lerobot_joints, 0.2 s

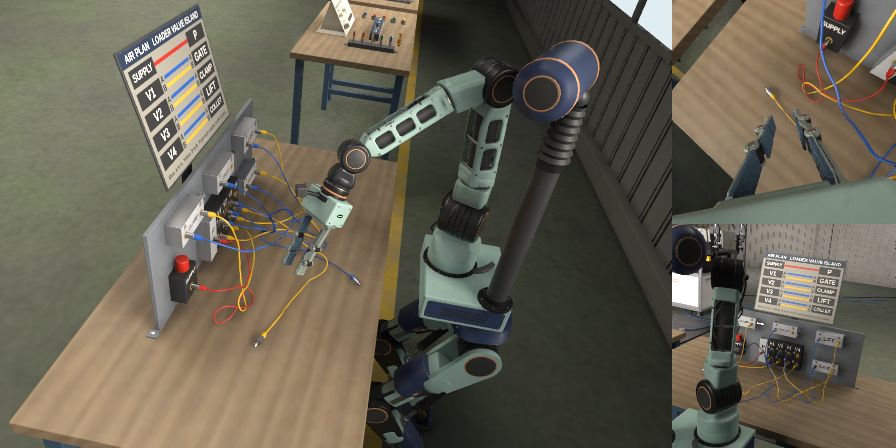R joints -67 -3 -42 126 18 30 -38, 422 236 165, 33 37 -87, 76 -65 1, 34. Torso joints 298. Base. Camera 274 1144 955, 6 -81 -59, -98 -15 11
{"j1.pos": -66.9, "j2.pos": -3.5, "j3.pos": -41.6, "j4.pos": 126.1, "j5.pos": 18.0, "j6.pos": 30.4, "j7.pos": -38.1, "grip.pos": 24, "t1.pos": 297.6, "forward.pos": 0.0, "left.pos": 0.0, "turn_left.pos": 0.0}

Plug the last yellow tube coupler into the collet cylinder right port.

{"j1.pos": -66.5, "j2.pos": 8.2, "j3.pos": -41.1, "j4.pos": 119.7, "j5.pos": 37.7, "j6.pos": 32.6, "j7.pos": -58.3, "grip.pos": 24, "t1.pos": 297.6, "forward.pos": 0.1, "left.pos": 0.0, "turn_left.pos": 0.0}
